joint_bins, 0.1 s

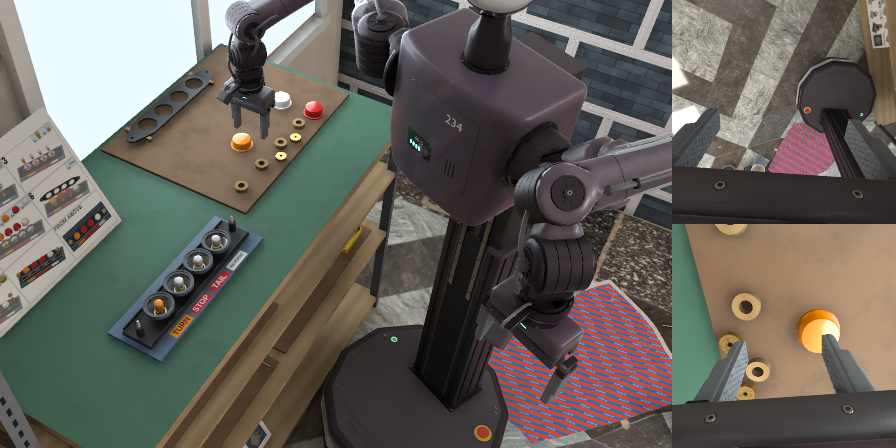R joints 81 125 -104 116 -68 -4 55, 175 -535 97, 0 0 -100, 41 -91 0, 64. L joints 13 139 2 119 -77 50 120, 340 382 409, 0 0 -100, 0 -100 0, 110. Torso joints 825. Base. Camera 889 632 1247, -44 -51 -74, -79 61 5

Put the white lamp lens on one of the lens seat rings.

126 138 126 119 131 133 110 149 128 128 128 128 128 128 128 255 128 128 128 128
